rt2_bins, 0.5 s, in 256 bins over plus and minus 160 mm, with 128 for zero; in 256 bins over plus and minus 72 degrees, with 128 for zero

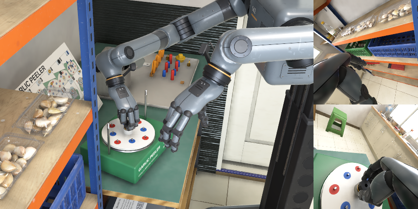R 544 32 128, 0 -1 -100, -43 90 -1, 22, tips 16 27 123, 25 67 124, 6 66 124, -13 40 63. L 428 431 384, 0 -1 -100, -87 -50 1, 96, tips 17 13 122, 29 -106 123, 6 -107 125, -18 -107 121. Base. Camera 593 1201 958, -10 -83 -54, -99 10 3

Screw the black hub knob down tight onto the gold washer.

0 128 128 128 128 128 26 236 130 136 123 128 122 126 128 124 126 128 128 125 128 128 128 128 128 128 0 128 128 128 128 128 128 128 128 128 128 128 128 128 128 128
